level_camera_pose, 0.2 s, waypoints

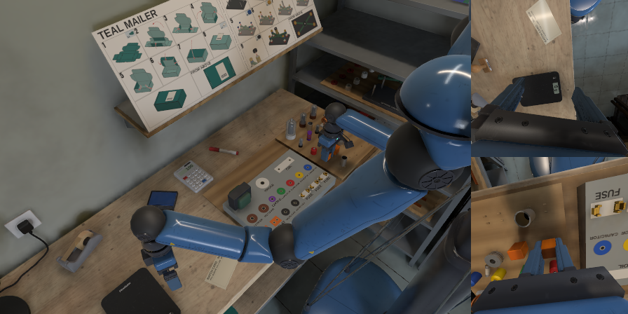R 305 1006 927, 0 100 0, -72 0 -69, 26. L -231 834 388, 0 100 0, 40 0 -92, 94. Base. Camera 1880, -5 73 68, 100 7 0
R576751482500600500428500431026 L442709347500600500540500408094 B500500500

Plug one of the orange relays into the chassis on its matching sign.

R575746479500600500428500431000
